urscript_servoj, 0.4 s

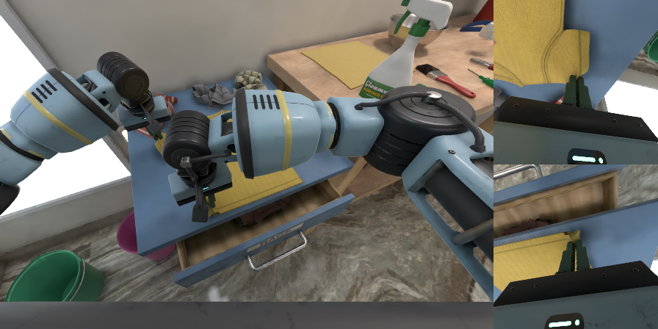R joints 118 0 -95 94 -93 84 -110, 415 91 153, 0 2 -100, -41 91 2, 5. L joints 100 36 -63 84 59 -96 64, 632 269 169, 21 9 -97, -42 91 0, 3. Torso joints 353. Base. Head 0 52. Camera 207 0 568, 62 0 -79, 0 -100 0
servoj([2.0633, -0.0026, -1.6559, 1.6332, -1.6275, 1.4669, -1.9204]) # right
rq_move(243) # right
servoj([1.7424, 0.6361, -1.0921, 1.4665, 1.0332, -1.6816, 1.1221]) # left
rq_move(248) # left
set_torso([0.353])
set_base([0.000, 0.000, 0.0000])
set_head([0.0000, 0.9062])

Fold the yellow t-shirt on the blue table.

servoj([2.0965, 0.0219, -1.6173, 1.6716, -1.6040, 1.4836, -1.9188]) # right
rq_move(239) # right
servoj([1.7945, 0.6276, -1.0713, 1.4988, 1.0308, -1.7437, 1.1413]) # left
rq_move(255) # left
